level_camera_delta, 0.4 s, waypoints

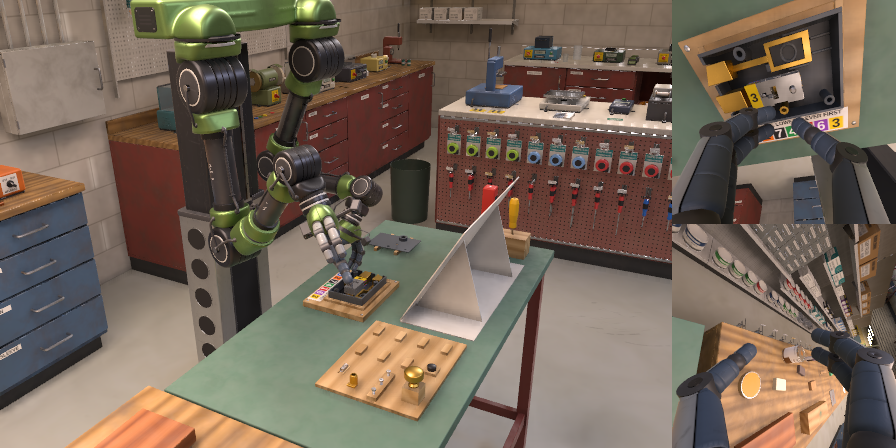R -4 501 1026, 29 38 -88, -26 -85 -45, 60, tips 0 -39 145, 12 38 146, -12 38 146. L 10 806 1639, -3 100 7, -77 2 -64, 18, tips 0 17 145, 12 -18 146, -12 -18 148. Base. Camera 1760, -1 38 93, 100 3 0

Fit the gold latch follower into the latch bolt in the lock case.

R500500500500500500501t500500500i500500500m500501501 L500498500500500500511t500509500i500493500m500493499 B500500500
